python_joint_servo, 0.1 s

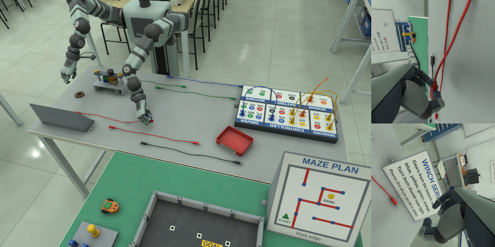R joints 133 14 43 83 59 -4 -33, 619 -208 185, 0 -34 -94, 100 0 0, 14, tips 14 20 90, 14 58 91, 5 37 62, -9 34 55. L joints 109 -7 22 59 53 0 -32, 674 228 41, 0 64 -77, -100 0 1, 2, tips 15 -28 90, 15 -48 91, 6 -37 54, -9 -35 49. Torso joints 645. Base. Camera 1433 673 925, -65 -23 -73, -27 96 -5
right.servo_j([2.329, 0.247, 0.747, 1.448, 1.038, -0.068, -0.584])
right.gripper.move(0.014)
right.move_thumb(0.014, 0.020, 0.090)
right.move_index(0.014, 0.058, 0.091)
right.move_middle(0.005, 0.037, 0.062)
right.move_ring(-0.009, 0.034, 0.055)
left.servo_j([1.896, -0.114, 0.376, 1.035, 0.921, 0.006, -0.567])
left.gripper.move(0.002)
left.move_thumb(0.015, -0.028, 0.090)
left.move_index(0.015, -0.048, 0.091)
left.move_middle(0.006, -0.037, 0.054)
left.move_ring(-0.009, -0.035, 0.049)
torso.move(0.645)
base.move(0.000, 0.000, 0.000)

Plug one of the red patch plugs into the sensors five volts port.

right.servo_j([2.326, 0.246, 0.745, 1.442, 1.035, -0.069, -0.588])
right.gripper.move(0.015)
right.move_ring(-0.008, 0.034, 0.054)
left.servo_j([1.994, 0.023, 0.485, 1.178, 0.848, 0.037, -0.559])
left.gripper.move(0.000)
left.move_thumb(0.015, -0.035, 0.087)
left.move_index(0.016, -0.041, 0.087)
left.move_middle(0.006, -0.038, 0.053)
left.move_ring(-0.009, -0.035, 0.047)
